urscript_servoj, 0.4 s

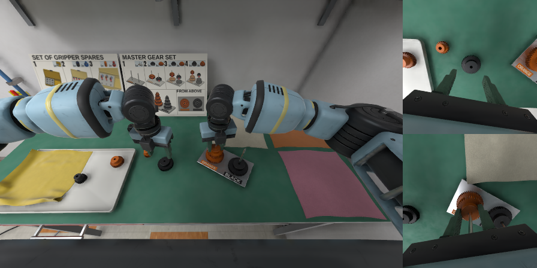R joints 109 21 -88 96 83 -91 65, 492 -54 892, 0 -1 -100, 18 -98 1, 37. L joints 117 38 -94 112 89 -86 64, 454 148 908, -1 0 -100, -18 -98 1, 60. Torso joints 408. Base. Head 0 49. Camera 191 0 1311, 66 0 -75, 0 -100 0
servoj([1.9071, 0.3581, -1.5273, 1.6715, 1.4464, -1.5908, 1.1313]) # right
rq_move(170) # right
servoj([2.0349, 0.6669, -1.6446, 1.9555, 1.5574, -1.5026, 1.1089]) # left
rq_move(116) # left
set_torso([0.408])
set_base([0.000, 0.000, 0.0000])
set_head([0.0014, 0.8485])

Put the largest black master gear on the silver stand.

servoj([1.9057, 0.3580, -1.5268, 1.6710, 1.4451, -1.5906, 1.1392]) # right
rq_move(133) # right
set_head([-0.0001, 0.8483])
